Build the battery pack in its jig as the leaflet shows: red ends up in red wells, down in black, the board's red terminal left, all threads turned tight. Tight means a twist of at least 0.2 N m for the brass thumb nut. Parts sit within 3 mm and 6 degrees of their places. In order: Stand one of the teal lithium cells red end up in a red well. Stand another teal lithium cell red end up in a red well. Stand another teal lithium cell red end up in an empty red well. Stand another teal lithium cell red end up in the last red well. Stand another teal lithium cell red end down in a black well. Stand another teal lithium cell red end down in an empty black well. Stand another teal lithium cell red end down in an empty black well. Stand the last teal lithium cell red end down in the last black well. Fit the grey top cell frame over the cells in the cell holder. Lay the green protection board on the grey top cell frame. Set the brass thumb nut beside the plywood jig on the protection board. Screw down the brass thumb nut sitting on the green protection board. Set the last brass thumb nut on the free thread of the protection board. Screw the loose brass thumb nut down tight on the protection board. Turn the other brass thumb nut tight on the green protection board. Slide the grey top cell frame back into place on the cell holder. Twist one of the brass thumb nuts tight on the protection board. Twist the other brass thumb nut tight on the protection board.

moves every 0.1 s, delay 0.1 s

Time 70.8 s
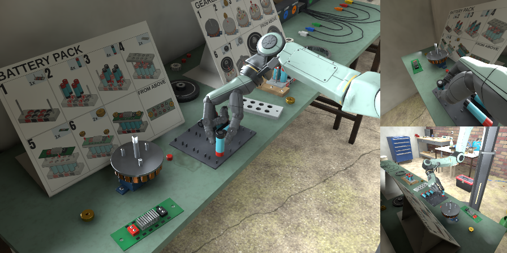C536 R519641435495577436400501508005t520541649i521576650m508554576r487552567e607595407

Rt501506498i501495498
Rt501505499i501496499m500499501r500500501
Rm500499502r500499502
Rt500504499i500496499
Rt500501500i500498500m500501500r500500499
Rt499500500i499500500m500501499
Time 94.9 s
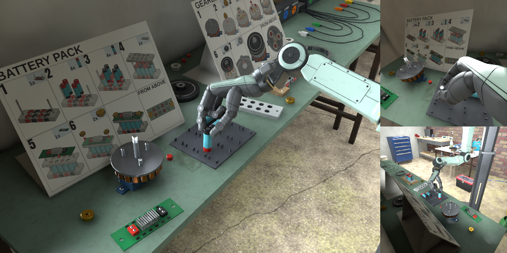C536 R512636440459577451423500564005t520539648i521574650m508553585r487548575e621597390

Rm500500496r500500497
Rm500500496r500501497
R500494500m500500496r500501497
R501484500
R502475502500501500500m500501497r500501497
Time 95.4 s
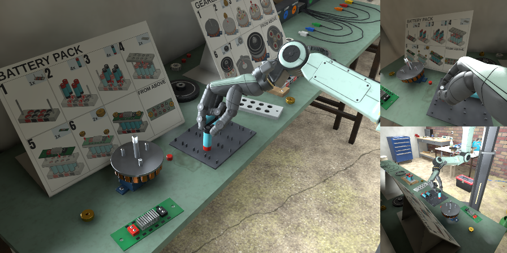C536 R512634440459577451423500564005t519539649i521574650m508553578r487549570e621597390

R505468505500504500500
R512469514500506500500
R522477526500508500500r499502499
R529484535500509500500
R532490538500509500500
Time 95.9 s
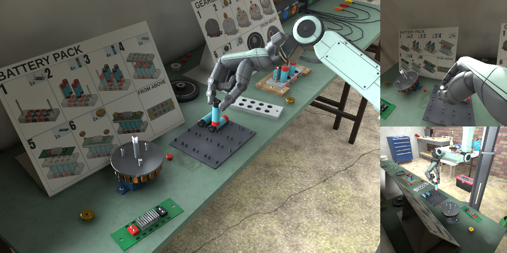C536 R519620449454577456431500572006t519539649i521574650m508554576r486551568e622597389

R533492540500510500500
R533493540500511500500
R533494540500511499500
R533494540500511499500
R533493540500512499500
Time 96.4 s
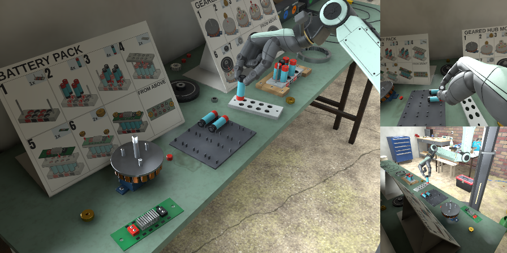C536 R537615471446577466447500585006t519539649i521574650m508554576r486552567e621597391

R533493540501512499500
R533493541501512500500
R533494540500512500500
R533493540500512499500
R533493540501511499500
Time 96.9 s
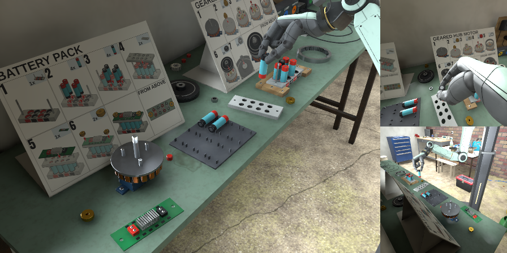C536 R555612494439577479467500594006t519539649i521574650m508554576r486552567e619597398

R533493540501511499500
R533494540500511499500
R533494540500511500500
R532495540501510500500
R528503535501509499500
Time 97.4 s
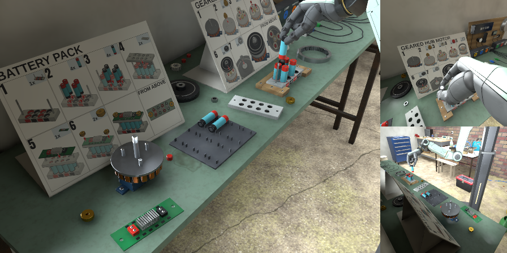C536 R573608517436577492487500599006t519539649i521574650m508554576r486552567e620595410

R521515526501508499500
R513522515501506499500
R505521506500504499500
R501515500
R500506499501501500500
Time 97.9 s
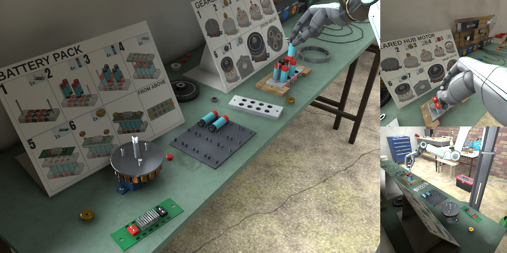C536 R581616527436577499498500600006t519539649i521574650m508554576r486552567e621594414

R500501500
hold
hold
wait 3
R499510500
R499521500
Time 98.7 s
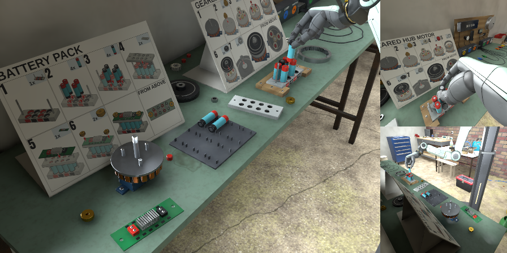C536 R581617527436577500498499600006t519539649i521574650m508554576r486552567e621595413

R500527500
R500527500
R500522499500501500500t503513496
R500515499
R501511500
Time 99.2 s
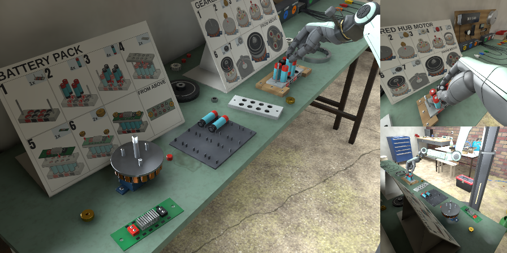C536 R580630527436577500498499600006t519539648i521574650m508554576r486552567e621595412

R501510500
R500506500
hold
R499501500
hold
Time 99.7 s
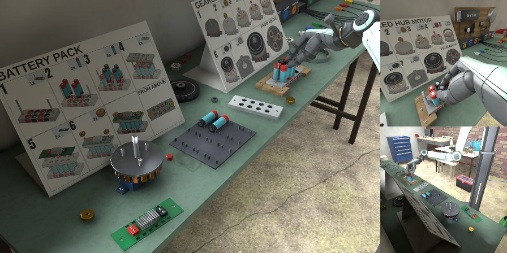C536 R581634527436577500499499600005t521540648i521574650m508554576r486552567e621595411

hold
Rt501512497
Rt500506498i501494498
Rt500501500i500500501
Rt500499500i500501500
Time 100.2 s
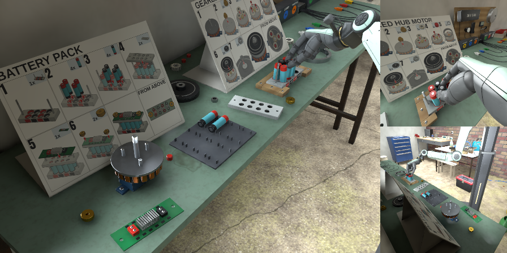C536 R580634527436577500499499600006t520539648i521574650m508554576r486552567e621595411

hold
Rt501499500i500500499
Rt501499500i500501500
hold
hold
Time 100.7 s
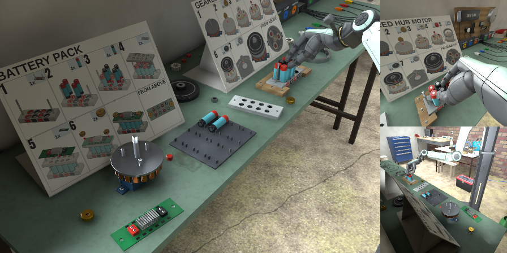C536 R580634527436577500499499600009t521537649i521576650m508554576r486552567e621595411

hold
hold
hold
hold
R500494500
R500484500501499498500
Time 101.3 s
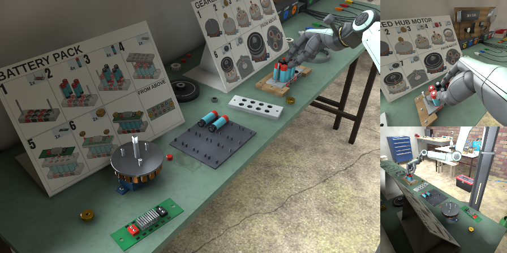C536 R580634527436577500499499600010t521537649i521577650m508554576r486552567e621595411

R496475497503498495500t500499500m500500501r500499501
R490470491505496491500t499498500m500499506r500498505
R482475483506495488500m500499505r501497508
R474487475507494486500i499501500m500499508r501497508
R470496471508493485500m500501505r500499506
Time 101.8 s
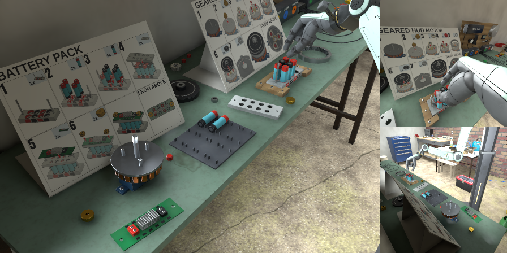C536 R575622522449586503492491599011t520535649i521577650m508553581r486549574e620596408

R470499471508494486500m500501505r500500504
R471501471508494486500m500500503
R472502472508493486500m500500503
R472502473508493486500r500500501
R473503474508494485500m500500502
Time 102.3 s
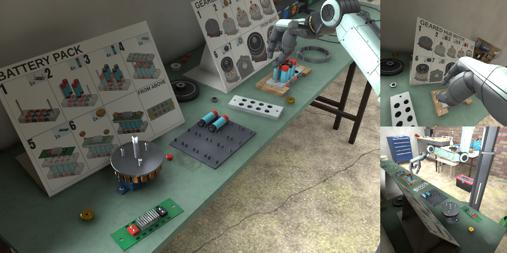C536 R560622506475596514476480595012t520535649i520578650m508553588r487549579e619597395

R473503474508494486500
R473503474508493486500
R473503474508493485500
R474503473507494485500
R474503473507494486500
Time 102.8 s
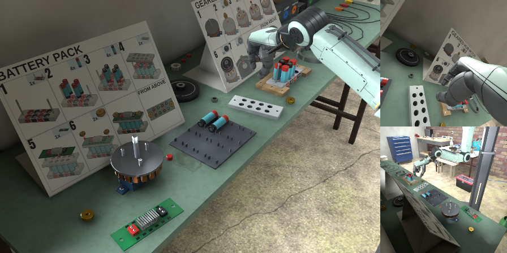C536 R547624492501596529458474587011t520535649i520578650m508553589r487549580e621597391

R473503474508494486500
R473504474508494486500
R473504473507493485500
R473504472507493485500
R472505471508494486500
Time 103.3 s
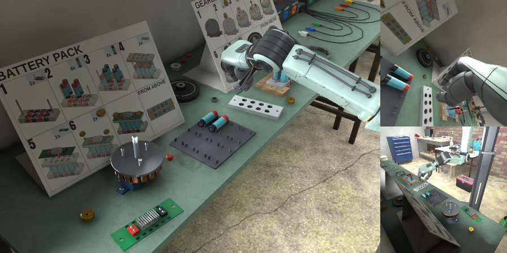C536 R533625477522587545441475577011t520535649i520578650m508553589r487549580e617597392

R472507471508494486500
R472510471507494485500
R476516476506494486500
R483524484505495489500
R492527491504496491500
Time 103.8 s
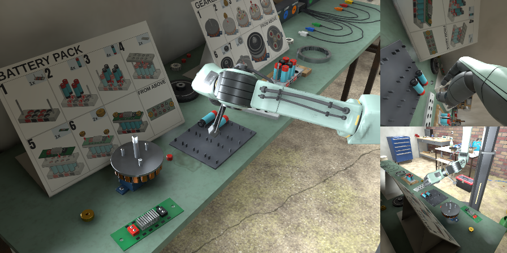C536 R519631463538570560427483566011t520535649i520578650m508553589r487549580e607596393

R497522496503497493500
R499514499502498496500
R500506500
hold
hold
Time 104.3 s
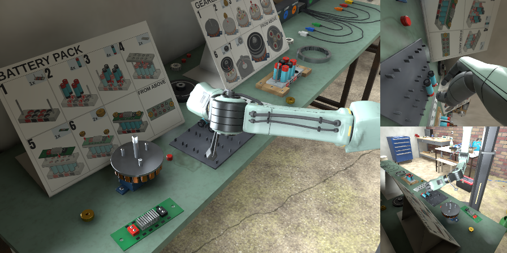C536 R518639462542563565423486563011t520535649i520578650m508553589r487549580e604596393

hold
hold
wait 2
R500508500
R500516501
R500518501
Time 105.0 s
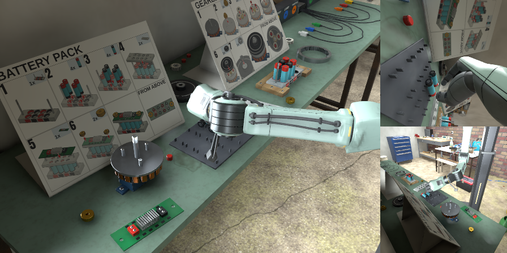C536 R518642462542563565423486563011t520535649i520578650m508553589r487549580e604596393

R500516500
R500514500
R500512500
R501507500
hold
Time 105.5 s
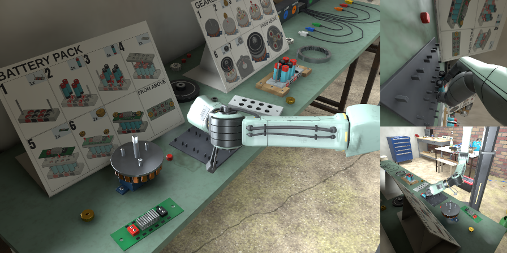C536 R518649462542563565424486563011t520535649i521577650m508553589r487549580e602595394

hold
Rt500499500
Rt500501500i500498500
R500502500500501500500t500504500i500495500
hold
Rt501505500i500500499
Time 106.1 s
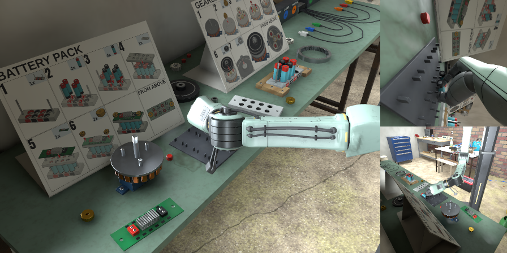C536 R518649462542564565424485563008t519537649i521576651m508553589r487549580e602595394

Rt501504500i500501499
Rt501502499i501495499
Rt501505498i501489498m500500498r500500498
Rt501510497i502484496m500499496r500500496
Rt501511497
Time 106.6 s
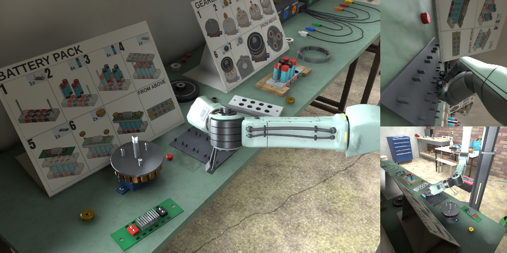C536 R518649462542563565424485563005t519539648i521574650m508553588r487549578e602595394

Ri502486496m500500496r500500496
Rm500500496r500500497
Rt502511497m500500496r500500497
Rm500500496r500501497
R501499500
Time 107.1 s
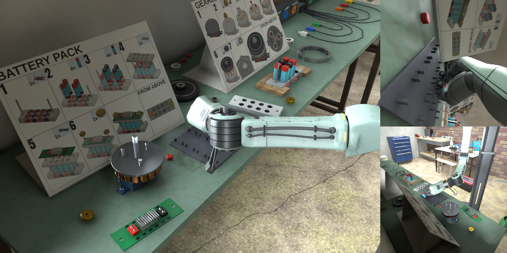C536 R518649462542563565424485563005t519539648i521574650m508552582r487549573e602595394

R501492500498500501500m500500496r500501497
R501484500496499502500t501510498i502489497r500501497
R501483500493499505500t500506498i501493498m500501497r500501497
R501486500491499507500i501494498r500501499
R500488500490499507500t501507498i501493498
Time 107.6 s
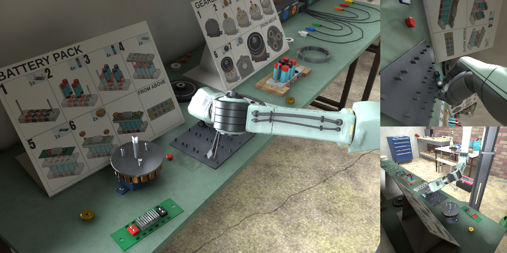C536 R518644462537571560424487564006t519538649i521573650m509553577r487551568e605596393

R499489499489500508500t501509498i501491498r500501500
R498488499488500509500t501510497i501490497m500501499r500501499
R498488498487499509500t501511497i502489497
R498489498487499510500t501513497i502487496
R498490498486499511500
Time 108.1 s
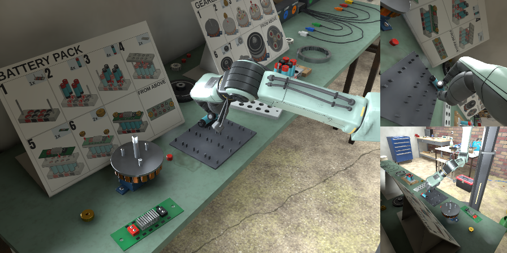C536 R516638460524588541425489565006t519539648i521573650m509554576r487552567e610597394

R497491497485498511500
R496492496485498511500
R496493496485499511500
R496494496485499511500
R496495495485499511500
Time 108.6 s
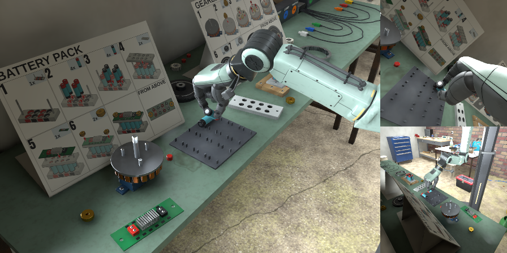C536 R513634457503599514425493566006t519539649i521573650m509554576r487552567e613597394

R496496495485499511500
R495496495485499511500
R495497495485499511500
R495498495485499511500
R495500495486499511500
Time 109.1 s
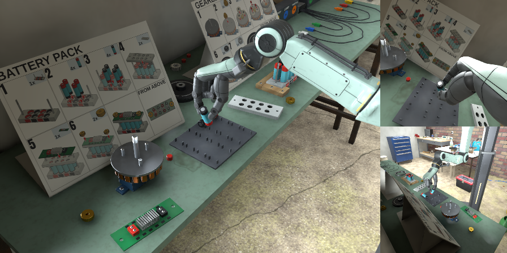C536 R510632453482597485425496566006t519539649i521573650m509554576r487552567e614597395

R495502495487499510500
R495503495487499509500
R495504496488499508500
R496506496489499508500
R498508497491499508500
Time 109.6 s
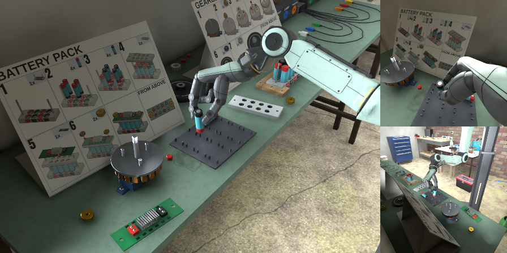C536 R506633449467586462424499565006t518539649i521573650m509554576r487552567e614597397

R499509499492500507500
R499512499493500505500
R499514499495500503500t503510497i502490497
R499515499t502507498i501494498
R500512499t502505499i501495499m500499501r500499501
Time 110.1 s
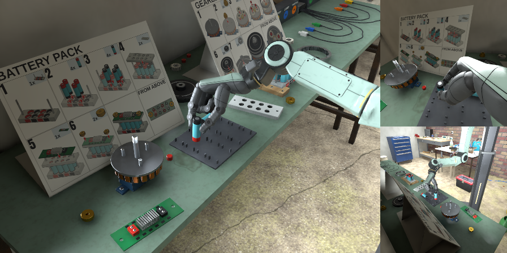C536 R505640447459577451423500564006t519539649i521573650m509554576r487552567e614597397

R501507499m500499502
Rr500499502
Rm500500502
hold
Rt500504499i500495499
Rt500501500i500498500m500500499
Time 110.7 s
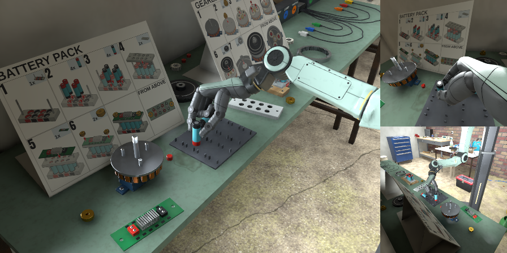C536 R505642447459577451423500564007t520538649i521574651m509553578r487551569e614597397

Rt500499500i500501500
hold
Rt500499500i500501500
Rt500499500i500501500
Rt500497500i500503500
Rt500495500i499506499m500500502r500499503
Rt500496500i499504499m499501505r500498506
Rt500498500m499499505r500499507
Rm500500503r500499506
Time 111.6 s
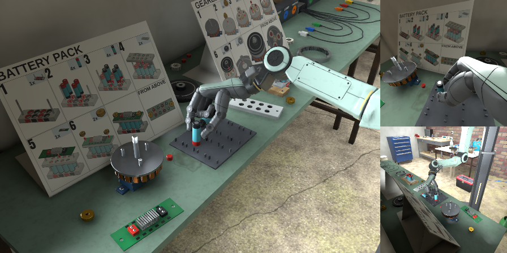C536 R505642447459577451423500564015t520533649i521580650m508553580r487549573e614597397

Ri500499500m500498506
Rr500500502
hold
R500499500m500501503r500500501
R499494500
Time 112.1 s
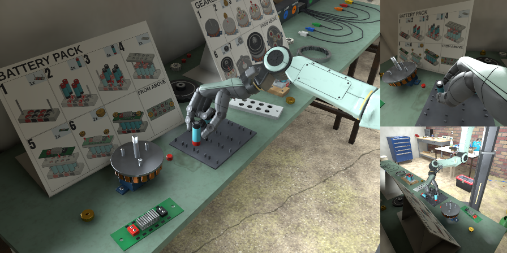C536 R505642447459577451423500564014t520532649i521580650m508551587r487549579e614597397

R499488500
R499486499
R499489499500499500500
R500494500
hold
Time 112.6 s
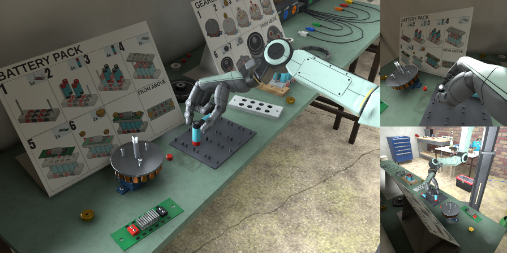C536 R505637447459577451423500564015t520532649i521580650m508552589r487549579e614597397

R500500500
hold
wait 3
R500500499
R500500497
hold
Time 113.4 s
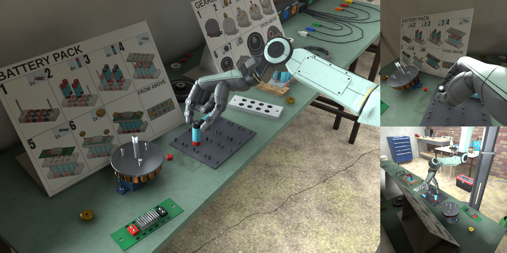C536 R505636447459577451423500564015t520532649i521580650m508552589r487549579e614597397

hold
hold
Rt500504500i500497500
Rt500506500i500495500
hold
Rt500505500i501495500
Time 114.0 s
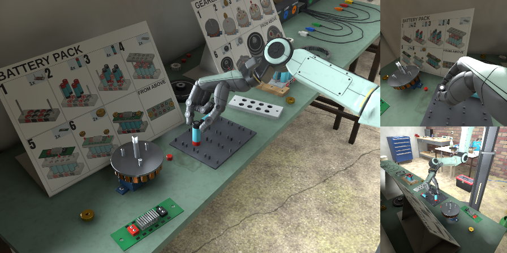C536 R505636446459577451423500564009t520537649i521577650m508552589r487549579e614597397

Rt500505500i501497500
Rt500504499i500496499
Rt501508497i501491497m500500497r500500497
Rt501512496i502487496m500500496r500500496
hold
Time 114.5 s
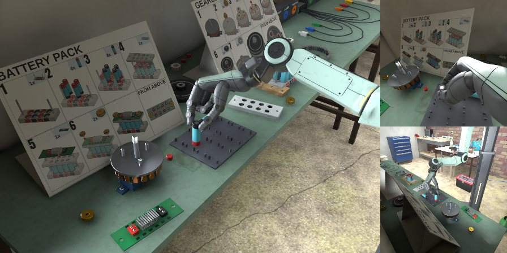C536 R505636446459577451423500564006t520539649i521574650m508553588r487549578e614597397

R500499500t501513496m500500496r500500497
Rm500500496r500500497
Rm500500496r500500497
Rm500500496r500501497
R500494500i501488496m500500496r500501497
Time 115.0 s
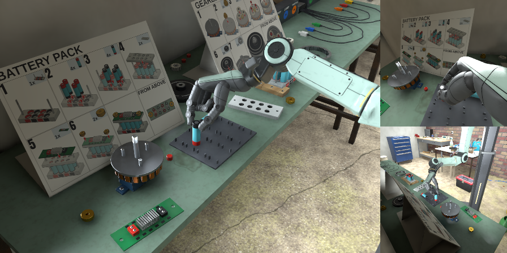C536 R505636446459577451423500564005t520539648i521574650m508553581r487549573e614597397

R500484500
R502475502500501500500m500501497r500501497
R505468506
R514470514500501500500
R524477526500502500500m500500499r500501499
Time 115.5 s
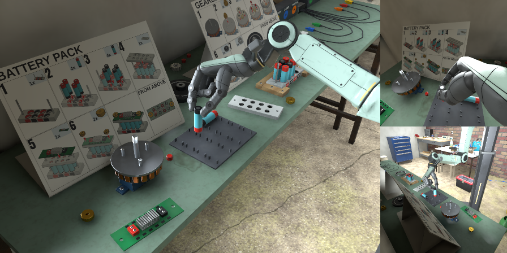C536 R506624448458577452424500565005t520539648i521574650m508554577r487550568e614597398

R531485534499502500500
R535490537499502500500
R536493539500503500500
R536494539500503500500
R537494539500503499500
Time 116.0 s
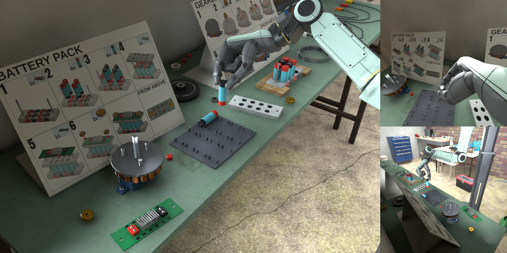C536 R524617468455576453427500569005t520539648i521574650m508554576r487551568e614596402

R537494539501503499500
R536494539
R536494539500502500500
R536494539500503500500
R537494539500504499500
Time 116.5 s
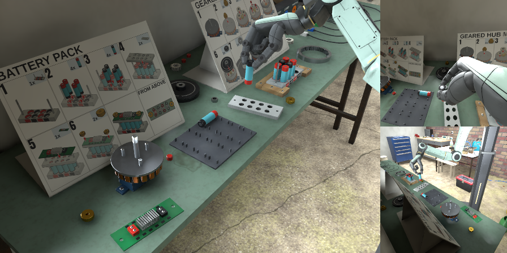C536 R544614490453576456431499572005t520539648i521574650m508554576r487551568e615594413

R536493538500503499500
R536494538501503499500
R536494539501503499500
R536493538500503499500
R536493538500503500500
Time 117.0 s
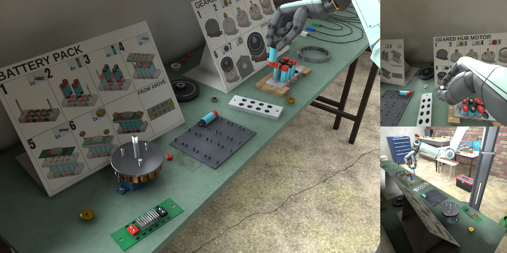C536 R564610511451577459435499576005t520539648i521574650m508554576r487551568e618590429

R536494538501503500500
R536494538501503499500
R535495538500503499500
R531503533
R523515524501502499500
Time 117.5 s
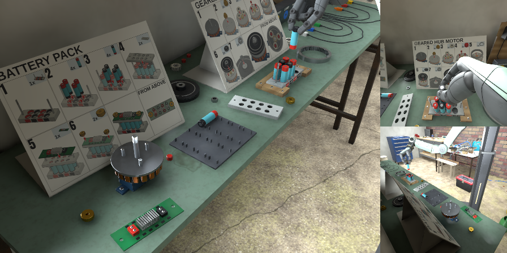C536 R584608533449577461439500580005t520539648i521574650m508554576r487551568e626580447

R514522514
R505521506501502499500
R501514501
R500507499
hold
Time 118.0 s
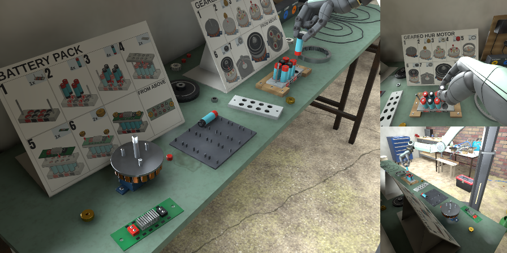C536 R589617539448577463441500581005t520539648i521574650m508554576r487551568e629576452

R500500500
hold
hold
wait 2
R500509500
R500519500
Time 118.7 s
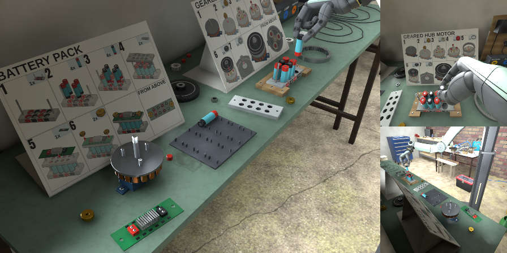C536 R589618539449578463442499581005t520539648i521574650m508554576r487551568e629576452

R499524499500500501500
R500525500
R500522500
R500516500
R500512500
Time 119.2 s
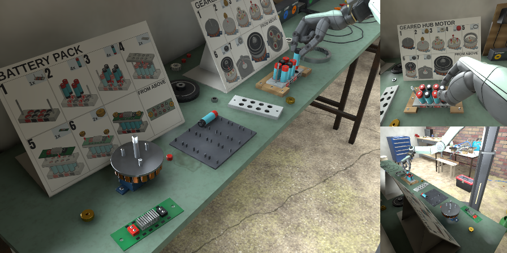C536 R589630538448577463441499581005t520539648i521574650m508554576r487551568e629575453

R500510500
R500510500
R500509500t502512497
R500505500
hold
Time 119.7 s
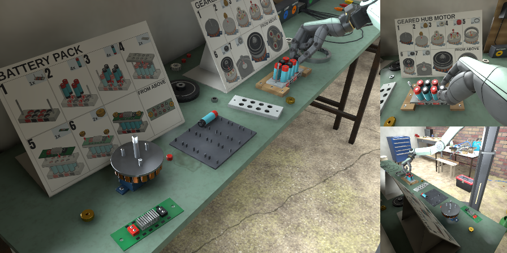C536 R589636538448577463441499581006t520539648i521574650m508554576r487551568e629574454

hold
Rt501509498i501491498
Rt500503499i500497499
Rt500499500i500501500
hold
Rt500499500
Ri500501500
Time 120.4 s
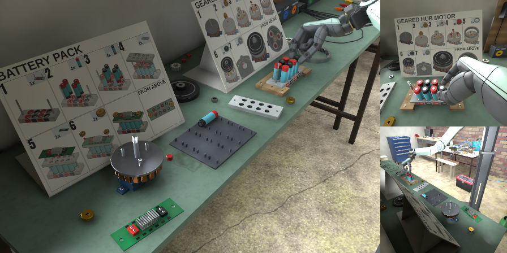C536 R589636538448577463442499581008t520538649i521576650m508554576r487551568e629574454

Rt501498500
Ri500501500
Rt500499500
Rt500499500m500499503r500499503
Rt499499500m500500505r500498507
